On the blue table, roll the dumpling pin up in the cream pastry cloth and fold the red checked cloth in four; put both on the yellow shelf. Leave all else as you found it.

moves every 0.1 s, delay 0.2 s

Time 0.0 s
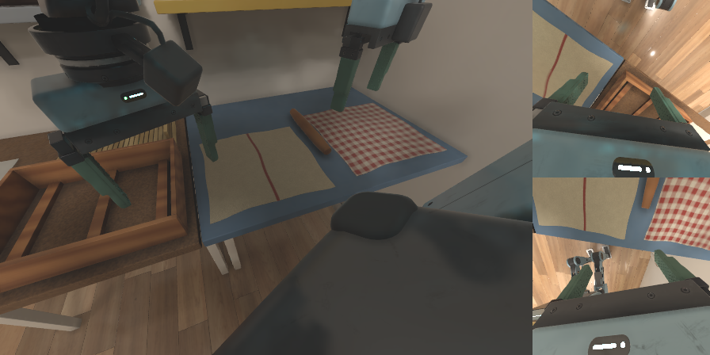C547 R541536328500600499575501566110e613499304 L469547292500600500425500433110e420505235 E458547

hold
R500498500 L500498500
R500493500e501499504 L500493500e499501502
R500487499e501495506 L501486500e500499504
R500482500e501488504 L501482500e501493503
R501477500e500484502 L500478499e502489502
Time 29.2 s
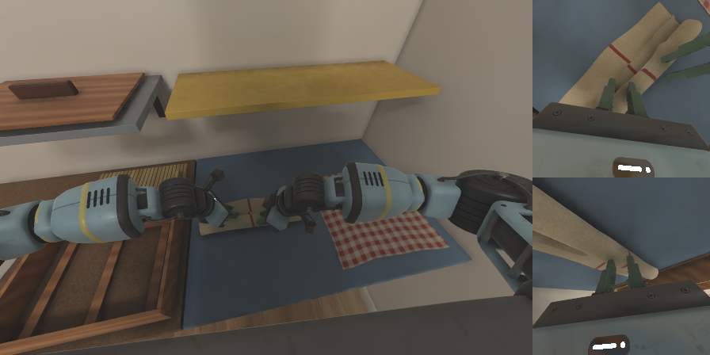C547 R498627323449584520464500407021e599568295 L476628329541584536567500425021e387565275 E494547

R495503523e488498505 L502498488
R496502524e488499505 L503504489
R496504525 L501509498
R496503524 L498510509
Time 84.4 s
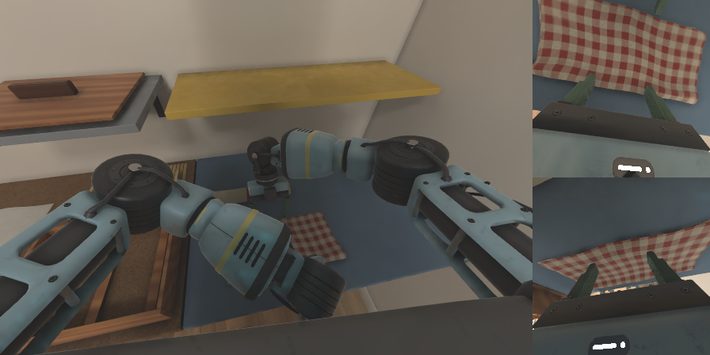C547 R506629323508590457598500518086e563558305 L514629290492588546598500518087e452558294 E494547

R505516503 L504516503
R502512502 L503512501
R500507500 L501508500
R501506500
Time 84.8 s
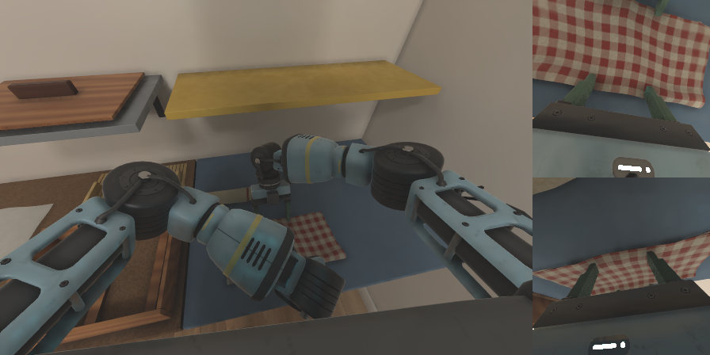C547 R508634324508590457598500518086e562561304 L516634292491588546598500518086e453561293 E494547

hold
hold
R500505500
R500505500500500500500
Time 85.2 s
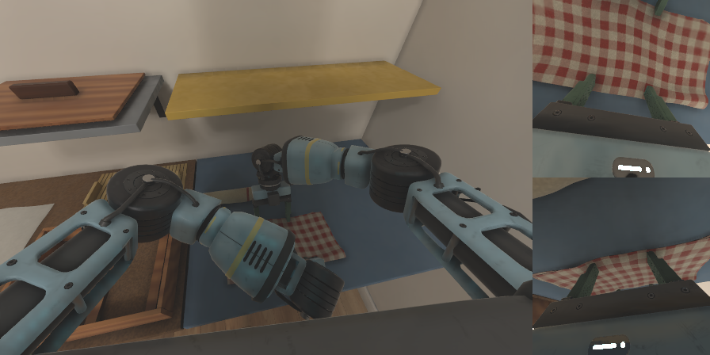C547 R508636325507590457598501518086e562562305 L517636292492588547598500518086e454562293 E494547

R500504500500500500490 L500504500499500500490
R499504499500500500490 L498504500499500500490
R498504499500500500490 L497504500499500500490
R499504499500500500490 L497504500499500500490
R499504499500500500490 L498504500499500500490
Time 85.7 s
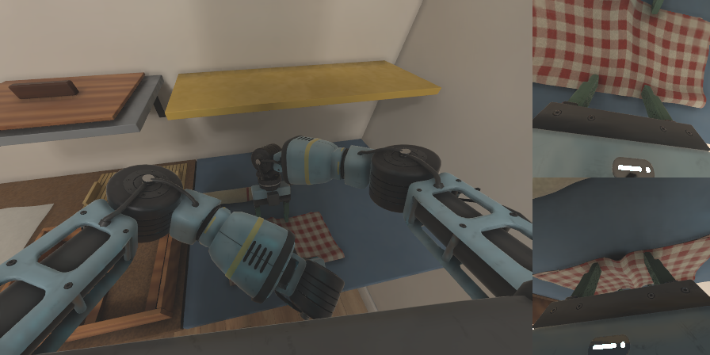C547 R508636324507590456598501518076e562562305 L516636292492588547598500518070e454562293 E494547

R500504500500500500490 L498504500499500500490
R501504500500500500490 L499504500499500500490
R501504500500500500490 L499504501499499500490
R501504500500500500490 L499504501499499500490
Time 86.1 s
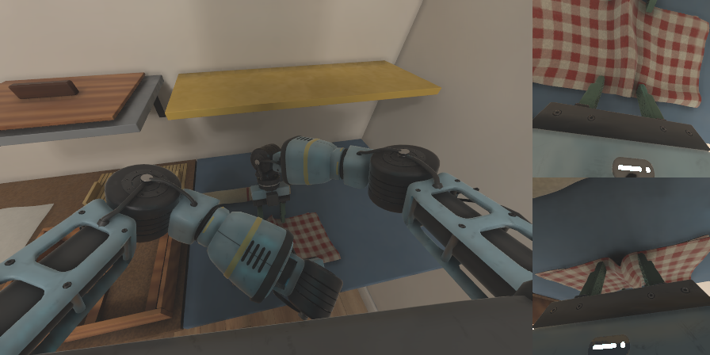C547 R507636324507590456598501518057e562562305 L516636292492588546598500518057e453562293 E494547

R501504500500500500490 L499504501500500500490
R501504500500500500490 L499504500500500500490
R501504500500500500490 L499504500499500500490
R501504500500500500490 L499504500499500500490
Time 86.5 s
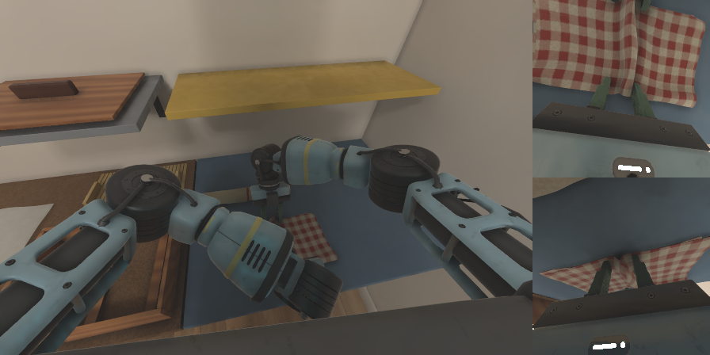C547 R507636324507590456598501518037e562562305 L516636292492588546598500518031e453562293 E494547

R501504500500500500490 L499504501499500500490
R501504500501500500490 L499504501499500500490
R500504500501500500491 L499504500500500500491
R501504500500500500491 L500504500500500500494
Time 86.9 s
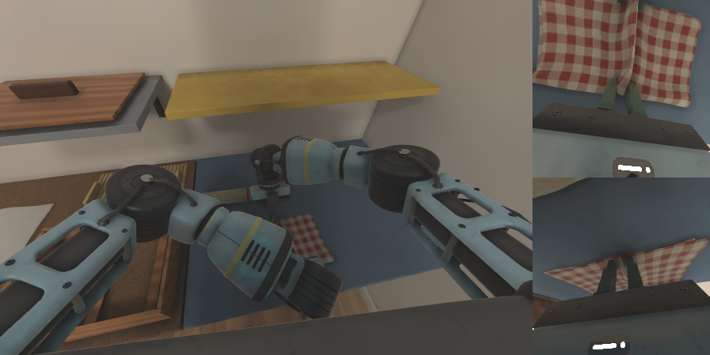C547 R507636324507590457598501518017e562562305 L516636292492588546598500518013e453562293 E494547

R502504500500500500495 L500504500499500500494
hold
hold
hold
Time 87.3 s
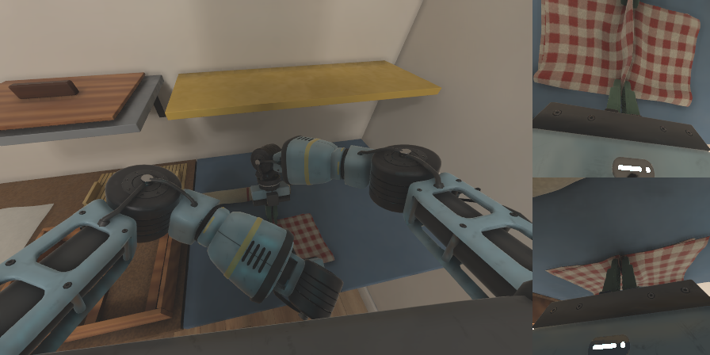C547 R507635324507590457598502518006e562562305 L516636292491588546598500518004e453562293 E494547

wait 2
R502500500500499499500 L499500500499499500500
R502495500501498499500 L500494500499498500500
R502485501502497500500 L500483500500497500500
R504474501503497500500 L501473499500497500500e503484502
R506465500505498500500 L503465499
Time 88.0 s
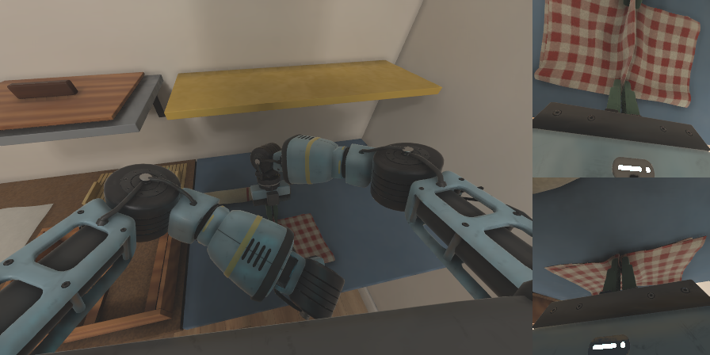C547 R507634324508590458598501520005e563561304 L516634291490588546598500520004e453562292 E494547

R509459500507500501500 L506458499
R510454500507502502500 L508453499500501500500
R511451501507502502500e526467499 L509451499500502500500
R511453501506502501500e522468497 L508453499500502500500e504470500
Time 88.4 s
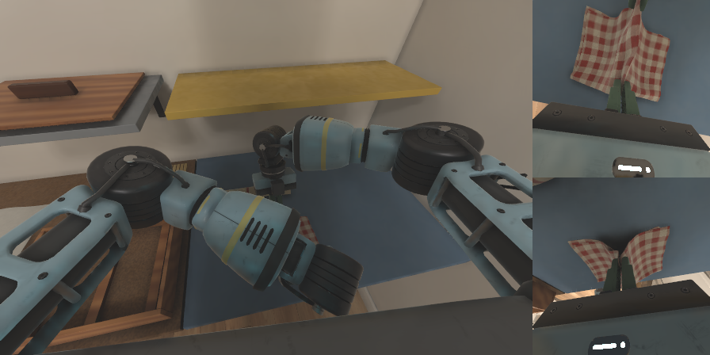C547 R510618324508594466598500522005e570552306 L518618291490588545598500522004e453554294 E494547

R510456501505502501500e519473496 L507456500500502500500e505460498
R508467501504502501500e514481496 L506467500e504466498
R506480500 L504479500500501501500
R502491500501501500500 L502490500
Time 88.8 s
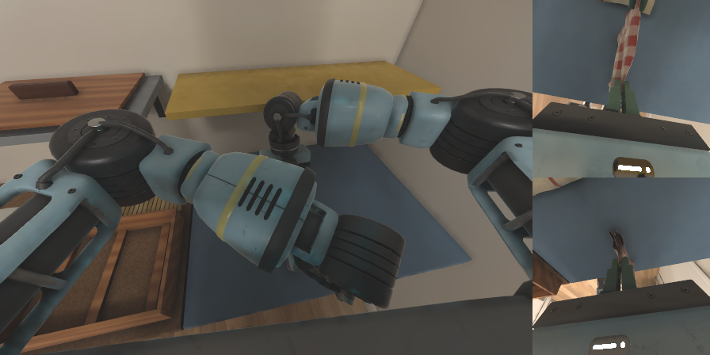C547 R514600324505596474598500519005e580538304 L521600291491588546598500519004e455540294 E494547

R500497501
hold
hold
hold
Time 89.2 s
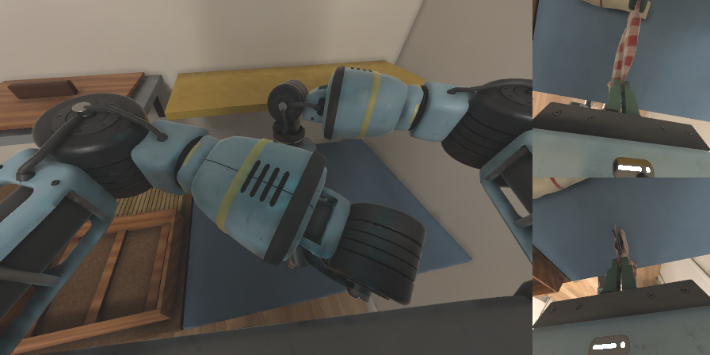C547 R516594324504597476598500518005e583535304 L522594291491588546598500518004e456535293 E494547

hold
hold
L500500500
hold
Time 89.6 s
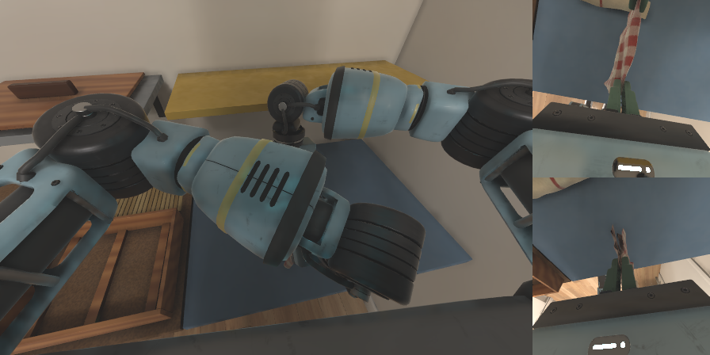C547 R516594324504597476598500518005e582535304 L522594291491588546598500518004e456535293 E494547

hold
hold
hold
hold
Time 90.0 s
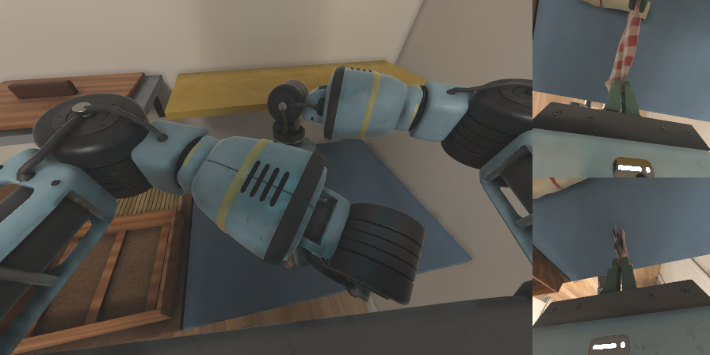C547 R516594324504597476598500518005e582535304 L522594291491588546598500518004e456535293 E494547

hold
hold
hold
hold
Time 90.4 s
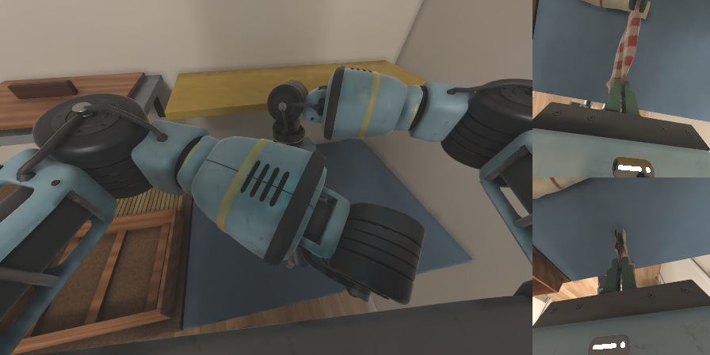C547 R516594324504597476598500518005e582535304 L522594291491588546598500518004e456535293 E494547

hold
hold
hold
hold
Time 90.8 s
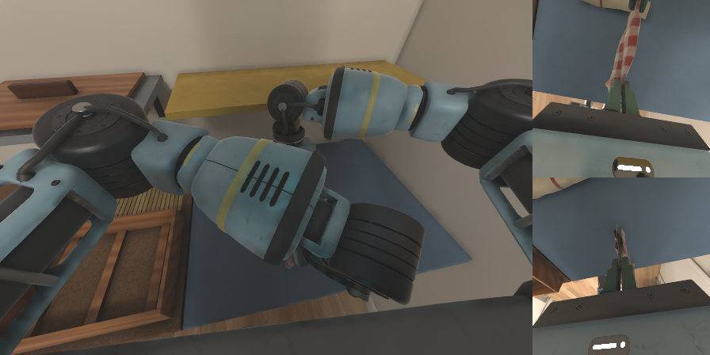C547 R516594324504597476598500518005e582535304 L522594291491588546598500518004e456535293 E494547

hold
hold
hold
hold
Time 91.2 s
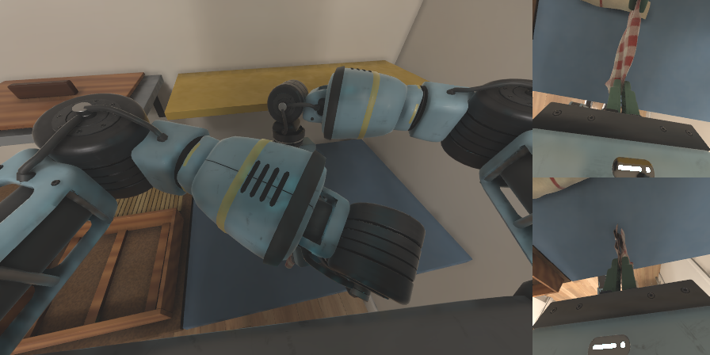C547 R516594324504597476598500518005e582535304 L522594291491588546598500518004e456535293 E494547

hold
hold
R500501500 L500501500
R499503500 L499503500
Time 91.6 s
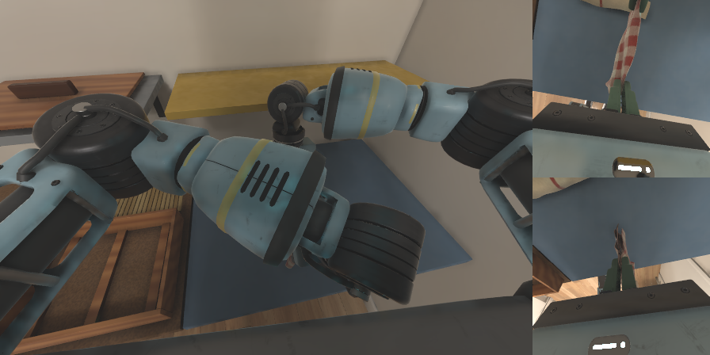C547 R516594324504597476598500518005e582535304 L522594291491588546598500518004e456535293 E494547

R498507500 L499507499
R497510500 L497510499
R494514499 L493514499
R489518498 L489518498
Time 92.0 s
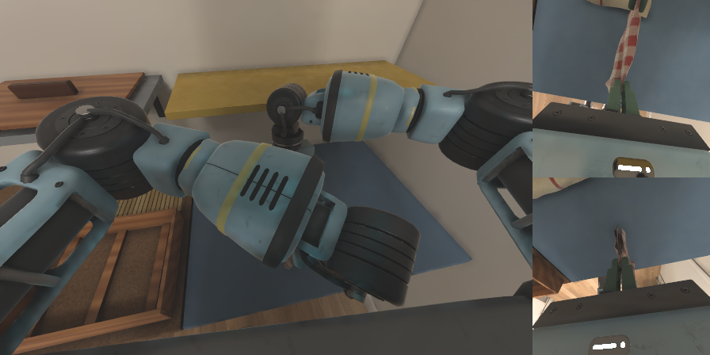C547 R515596324504597476598500518005e582536304 L521596291491588546598500518004e456536294 E494547

R483523497 L484523497
R478526496 L479526496
R474528494 L474527495
R471528494 L470528494
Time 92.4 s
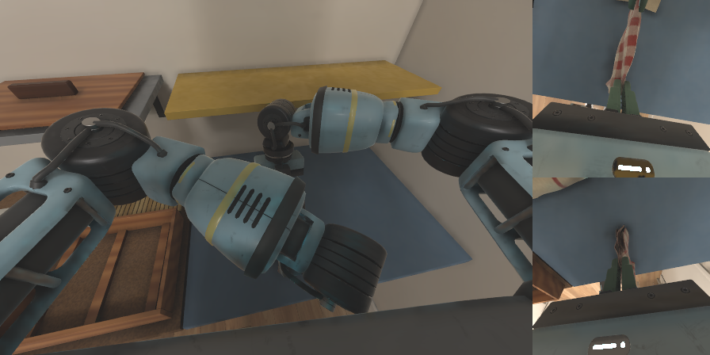C547 R511603323504597476598500518005e578540305 L517603291491588546598500518004e452540294 E494547

R468528494501499501500 L468529493
R467528494e467514500 L467528494
R468527493 L468527494
R469525493 L469525494e476509499
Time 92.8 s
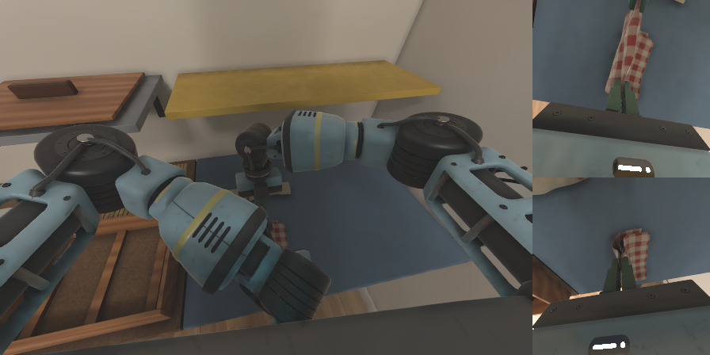C547 R497617321504597476598500518005e566548306 L503617288491588546598500518004e443546296 E494547

R471522494 L471522494e478507498
R474518495 L474518495e479506498
R479514496 L479514496e483506498
R484510497 L484510497e487505498
